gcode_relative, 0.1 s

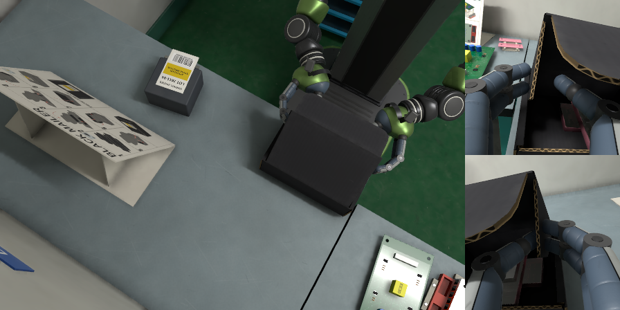R 508 -104 925, 99 8 -12, 7 -99 -10, 0, tips 0 -7 144, 12 6 145, -12 7 145. L 505 102 925, 99 -6 -12, -5 -99 9, 27, tips 0 22 145, 12 -21 146, -12 -22 146. Base. Camera 917 -32 1812, -28 -16 -95, -52 85 1

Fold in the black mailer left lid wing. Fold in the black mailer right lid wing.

T2 G91 G1 X0.0 Y0.0 Z0.0 A0.0 B0.0 C0.0 S77.2
T2 M100 (thumb) 0.0 4.4 0.4
T2 M100 (index) 0.0 -2.5 0.6
T2 M100 (middle) 0.0 -4.3 -0.1
